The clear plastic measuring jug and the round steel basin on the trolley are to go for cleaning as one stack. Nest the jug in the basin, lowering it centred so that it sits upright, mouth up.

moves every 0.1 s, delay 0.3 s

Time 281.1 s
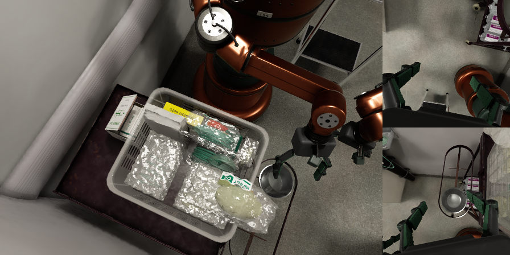C573 R582714276497588453400500506115e516656365 L634750305500600500412500548138e697642354

hold
hold
hold
hold
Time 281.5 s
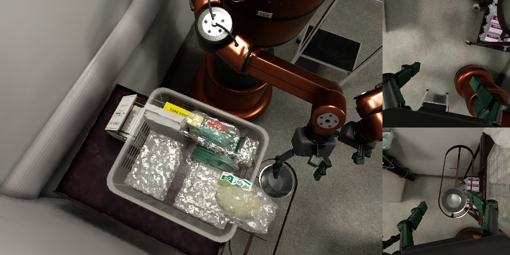C573 R582714276497588453400500506115e516656365 L634750305500600500412500548138e697642354

done
